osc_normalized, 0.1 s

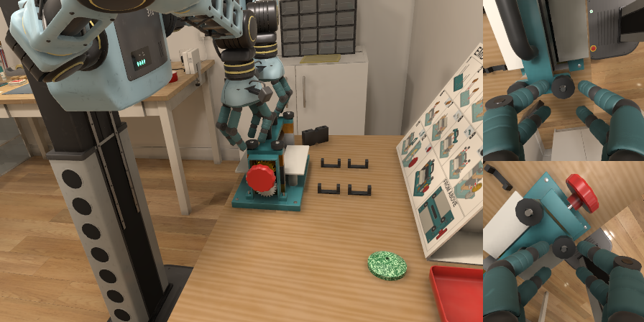R 353 -76 943, 0 0 -100, -66 -75 0, 32, tips 19 -24 131, 19 24 131, -19 24 131, -19 -24 131. L 368 98 942, 0 0 -100, -99 17 0, 33, tips 18 25 131, 19 -25 131, -19 -24 131, -19 24 131. Base. Camera 546 -757 1257, -26 85 -46, 96 24 -10

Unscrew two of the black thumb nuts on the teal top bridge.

[0.003, -0.004, -0.001, 0.003, 0.002, -0.007, 0.59, 0.000, 0.000, 0.000, 0.000, 0.000, 0.000, 0.000, 0.000, 0.000, 0.000, 0.000, 0.000, 0.000, 0.000, 0.000, 0.000, 0.000, 0.000, 0.57, 0.000, 0.000, 0.000, 0.000, 0.000, 0.000, 0.000, 0.000, 0.000, 0.000, 0.000, 0.000, 0.000, 0.000, 0.000]
